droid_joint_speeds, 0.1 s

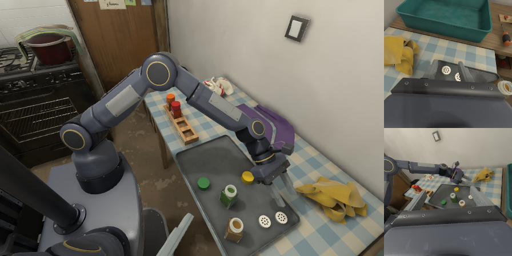R joints 32 -27 -13 125 57 75 86, 319 -266 1166, 71 64 -28, 60 -76 -24, 110. L joints -23 60 -1 69 48 32 90, 609 -173 942, 24 -77 -59, -95 -30 0, 50. Torso joints 483. Base. Camera 264 -300 1453, 23 67 -70, 95 -32 1

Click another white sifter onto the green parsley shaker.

[0.00, 0.00, 0.00, 0.00, 0.00, 0.00, 0.00, 0.00, 0.03, 0.07, 0.04, -0.01, 0.02, -0.05, -0.06, 0.54, -0.001, 0.000, 0.000, 0.00]
